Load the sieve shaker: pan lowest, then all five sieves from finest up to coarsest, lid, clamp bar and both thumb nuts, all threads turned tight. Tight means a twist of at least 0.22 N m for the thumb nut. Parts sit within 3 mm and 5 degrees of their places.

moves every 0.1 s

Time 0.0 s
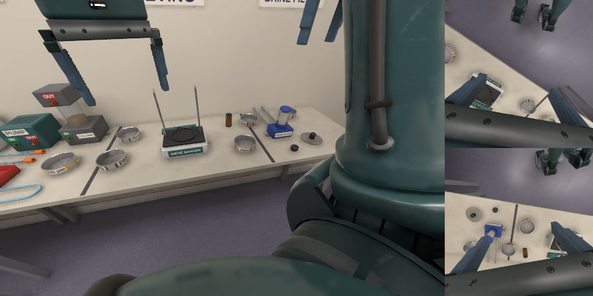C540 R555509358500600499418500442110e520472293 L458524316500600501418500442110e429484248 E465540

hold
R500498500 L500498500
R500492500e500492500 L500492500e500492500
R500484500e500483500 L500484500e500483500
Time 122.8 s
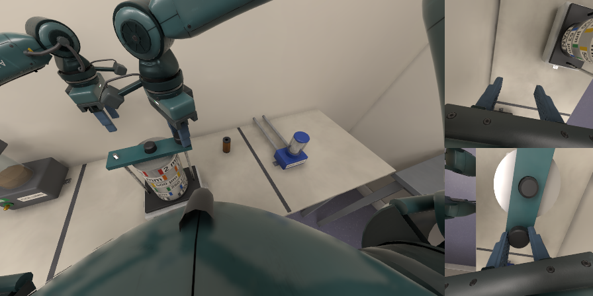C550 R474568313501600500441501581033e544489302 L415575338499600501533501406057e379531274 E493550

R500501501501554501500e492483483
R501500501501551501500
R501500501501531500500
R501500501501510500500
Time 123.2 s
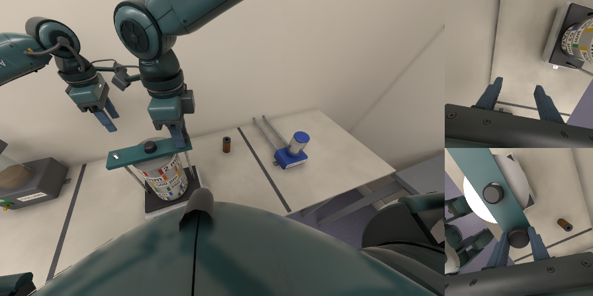C550 R474568313500600499495501600033e541483297 L415575338499600501533501406057e379531274 E493550

hold
R501500501501500500500
R501500501501500500513
L500500500
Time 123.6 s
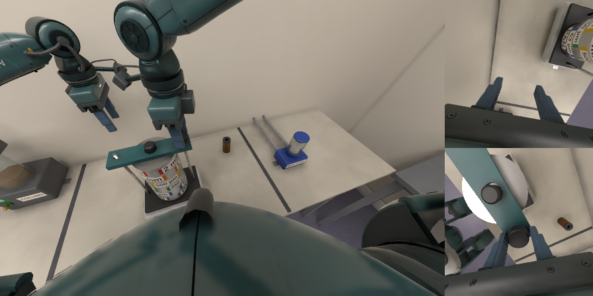C550 R474568313500600500496500600043e541483296 L415575338499600501533501406057e379531273 E493550

R500500500
hold
R499499500 L500499500
R500491500 L500494500
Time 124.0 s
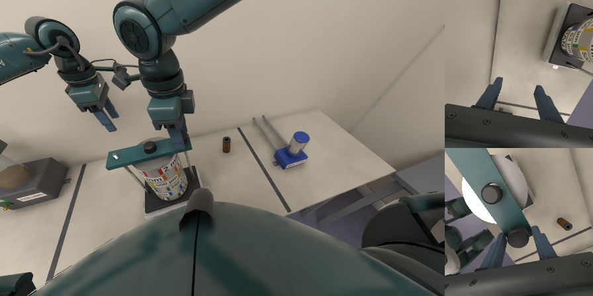C550 R474567313500600500496500600046e541483296 L415574338499600500533501406057e379531273 E493550

R502480499 L500488500
R508469494 L500480500
R516462488500500500504e521482484 L501474501
R523461483 L501477500
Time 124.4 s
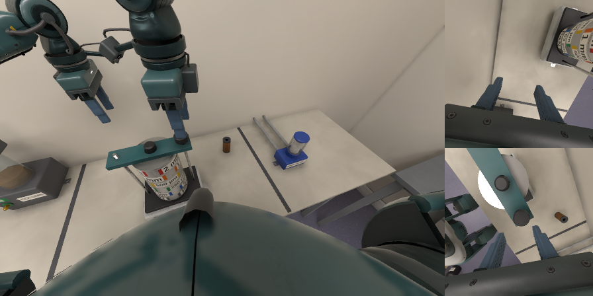C550 R478555311500600500496500600048e547478292 L415566338500600501533501406057e380528274 E493550

R528463480 L500484499
R530464480 L499493500
R530464479 L500498501
R531465479e534490478
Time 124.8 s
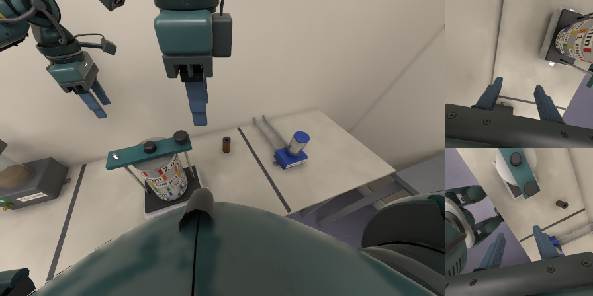C550 R492537301500600501496499600050e562471283 L415562338500600500533501406057e380527274 E493550

R532465479e534492477
R531465479499500500500e535499484
R531465479e534505490
R532466480
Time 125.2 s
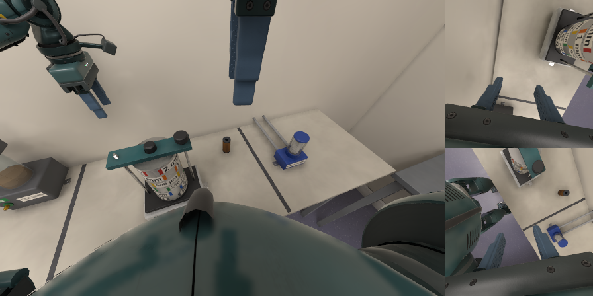C550 R506521292499600500496500600050e578470276 L415562338500600500533501406057e380527275 E493550

R530468481
R523474484
R516482490
R508491496
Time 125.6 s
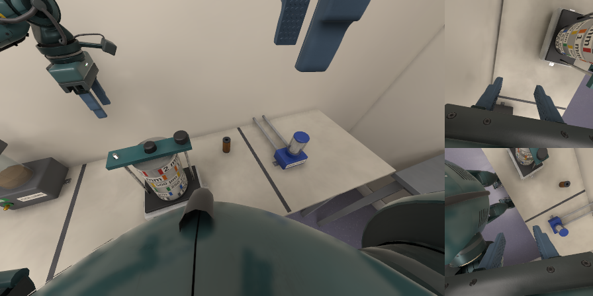C550 R516511286499600500496500600050e587471270 L415562338500600501533501406057e380527275 E493550

hold
hold
hold
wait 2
B500502500
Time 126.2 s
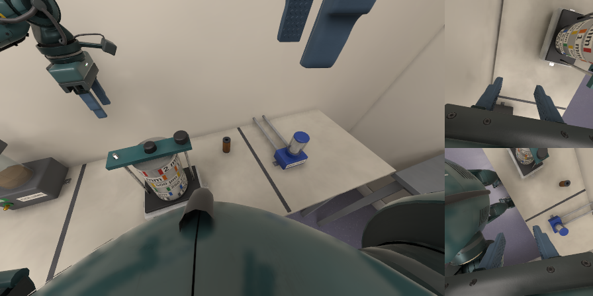C550 R516511286499600500496500600050e587471270 L415562338499600501533501406057e380527275 E493550

B499505500
B497509500
B496512500
B495516500
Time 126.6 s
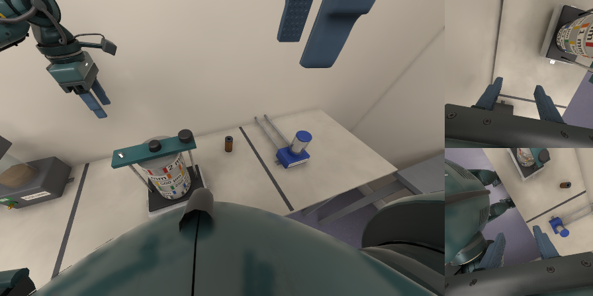C550 R516511286499600500496500600050e587471270 L415562338499600500533501406057e380527275 E493550

B494519500
B494522500
B493525500
B492528500
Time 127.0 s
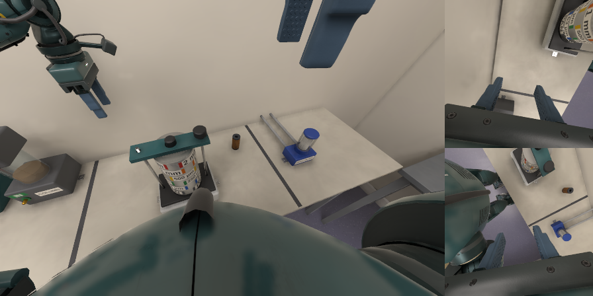C550 R516511286499600500496500600050e587471270 L415562338499600500533501406057e380527275 E493550

B491530500
B490532500
B490534500
B490535500
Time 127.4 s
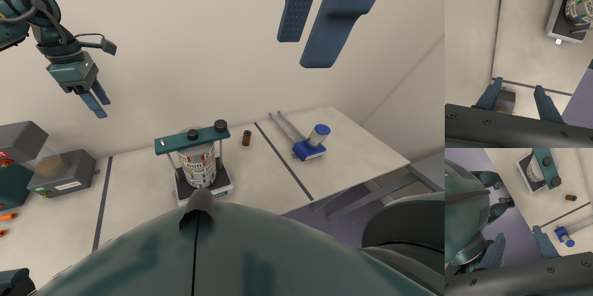C550 R516511286499600500496500600050e587472270 L415562338499600501533501406057e380527275 E493550

B489536500
B489537500
B489538500
B489538500
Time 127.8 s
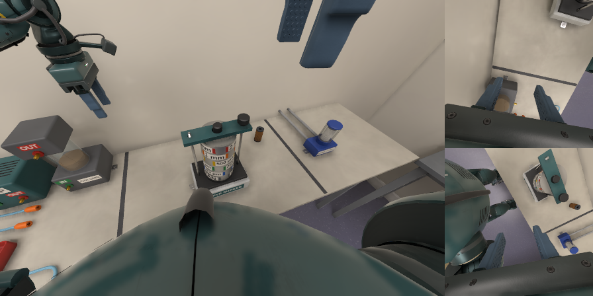C550 R516511286499600500496500600050e587472270 L415562338499600501533501406057e380527275 E493550

B489537500
B489537500
B489536500
B490535500
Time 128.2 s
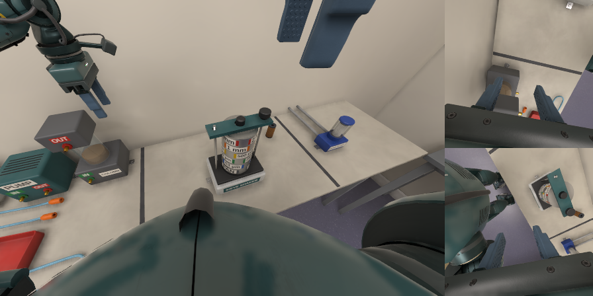C550 R516511286499600500496500600050e587472270 L415562338499600501533501406057e381527275 E493550

B491533500
B491531500
B491529500
B492527500
